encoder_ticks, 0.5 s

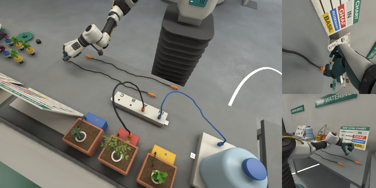R joints -10 51 89 -7 -53 37, 395 -641 63, -8 -59 -81, 92 -35 16, 16, tips 17 26 107, 17 69 108, 7 44 74, -10 40 66, -21 39 60. Torso joints 365. Base. Camera 917 -115 681, -55 -7 -83, -25 96 9
1937,2626,3061,1973,1447,2466,16,17,26,107,17,69,108,7,44,74,-10,40,66,-21,39,60,365,0,0,2048

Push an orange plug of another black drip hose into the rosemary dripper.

1911,2657,2962,2007,1575,2287,16,17,26,107,17,69,108,7,44,74,-10,41,65,-21,39,60,365,0,0,2048
